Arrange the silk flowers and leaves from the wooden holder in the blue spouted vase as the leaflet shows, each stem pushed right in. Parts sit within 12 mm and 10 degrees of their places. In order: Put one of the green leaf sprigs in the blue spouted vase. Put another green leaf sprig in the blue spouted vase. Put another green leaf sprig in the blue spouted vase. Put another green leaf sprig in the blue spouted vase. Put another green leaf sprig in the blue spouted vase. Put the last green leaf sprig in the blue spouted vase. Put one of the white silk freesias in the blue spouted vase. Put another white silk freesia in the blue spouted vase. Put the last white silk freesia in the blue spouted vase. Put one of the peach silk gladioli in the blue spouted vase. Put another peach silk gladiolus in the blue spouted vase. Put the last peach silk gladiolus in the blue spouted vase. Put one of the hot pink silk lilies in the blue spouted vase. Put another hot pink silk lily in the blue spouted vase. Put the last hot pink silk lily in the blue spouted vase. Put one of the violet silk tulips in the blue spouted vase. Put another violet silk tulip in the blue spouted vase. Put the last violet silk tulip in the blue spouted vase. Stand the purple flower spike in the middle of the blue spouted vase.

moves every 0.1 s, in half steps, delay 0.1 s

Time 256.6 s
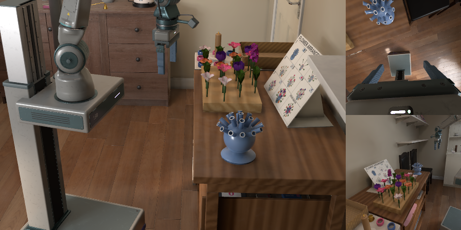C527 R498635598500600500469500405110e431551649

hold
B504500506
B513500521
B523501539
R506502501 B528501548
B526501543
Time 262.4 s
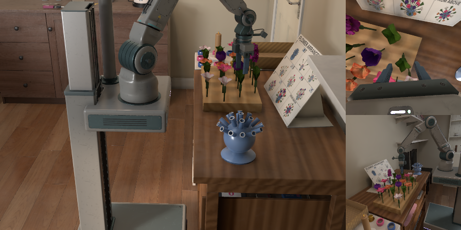C527 R576683709501600500529500404061e514566684

R501540498
R500522500
hold
hold
R500500500500500500460
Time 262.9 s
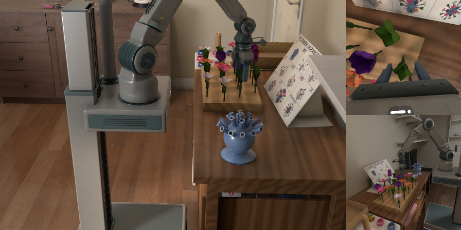C527 R577690709501600500528500404061e518569687

R500500500500500500460
R500500500500500500460
R498500499500500500490
R498500499500500500490
R500500500500500500490
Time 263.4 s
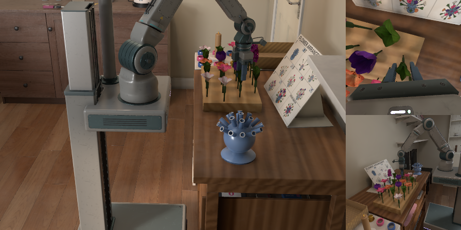C527 R576690709501600500528500404035e518569687

R500500500500500500490
R500500500500500500490
R501500498500500500490
R500500500500500500490
R500500500500500500490
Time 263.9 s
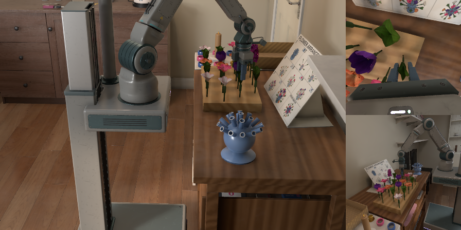C527 R577690709501600500528500404023e518569687

R500500500500500500490
R500500500502500501490
R500500500502500501490
R500500500500500500490
hold
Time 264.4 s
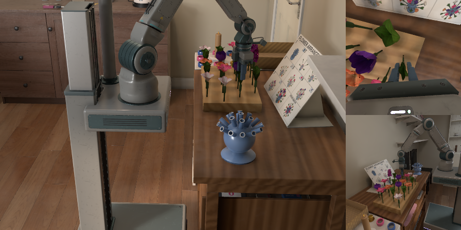C527 R576690709500600501528500404020e518569686

R501496498
R501476498
R500454500
R498440499
R501434492498498504500
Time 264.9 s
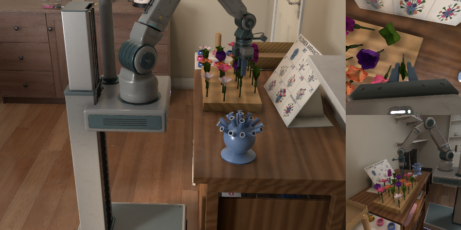C527 R577684709500600500528500404020e516567685

R511432470491490511500
R519434445482482521500
R523448427476474531500
R523464421473468536500
R523480416472466540500e557544514
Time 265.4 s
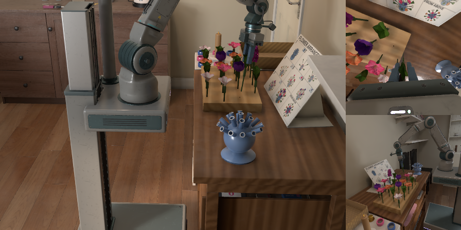C527 R580667697485598486543494410020e516566681

R523490412471464542500e562550518
R524498408470464539500e563554516
R527502407468466539500
R527504407468466539500
R527508407469468537500
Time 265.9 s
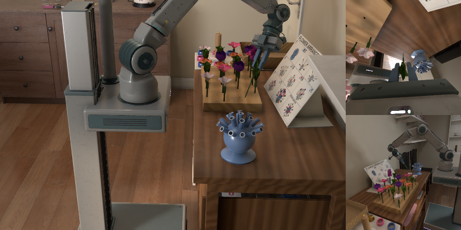C527 R587665673461579453571493430020e531578684

R525516406471472533500
R521522411475476528500
R513528436483484519500
R503530462
R498518484497498501500
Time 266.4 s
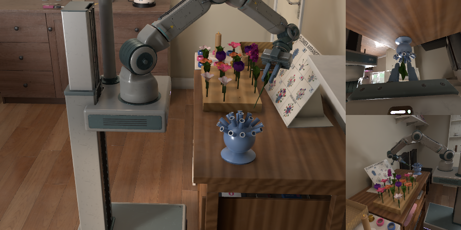C527 R592671653456557430584500446020e543591684

R498506495
R500500500
hold
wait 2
R488496486
R479492473
